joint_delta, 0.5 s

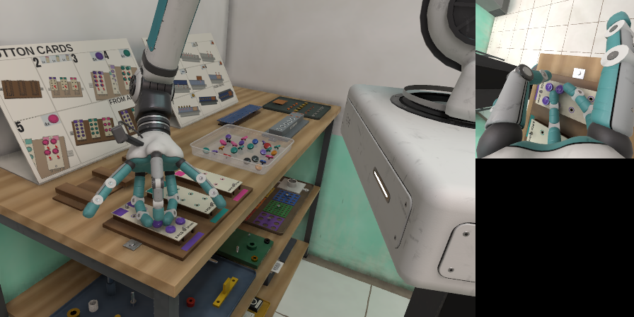R joints 28 54 102 30 65 16, 440 -73 50, -27 67 -69, 27 -64 -72, 30, tips 0 -22 145, 104 -34 137, 15 18 146, -15 18 146, -103 -34 136. Torso joints 780. Base. Camera 264 410 393, 9 -91 -41, -99 -13 8

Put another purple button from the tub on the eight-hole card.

R500498503500499500511t500494501i509497493m500504500r499504500l491497493
